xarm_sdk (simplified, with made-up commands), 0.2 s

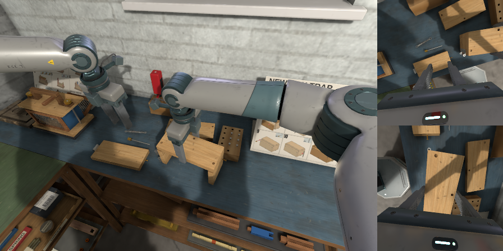R 615 78 119, 12 -3 -99, 98 -18 12, 93. L 601 317 197, 13 -2 -99, -18 -98 0, 50. Base. Camera 226 -60 636, 67 24 -70, 30 -95 -4
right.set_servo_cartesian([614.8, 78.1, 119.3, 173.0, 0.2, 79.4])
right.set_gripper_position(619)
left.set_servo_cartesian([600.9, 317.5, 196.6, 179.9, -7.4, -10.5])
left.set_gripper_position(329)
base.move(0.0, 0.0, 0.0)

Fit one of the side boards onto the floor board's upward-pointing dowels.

right.set_servo_cartesian([616.5, 77.0, 96.5, 173.3, 0.3, 79.4])
right.set_gripper_position(552)
left.set_servo_cartesian([602.4, 317.8, 195.9, 179.9, -7.3, -10.5])
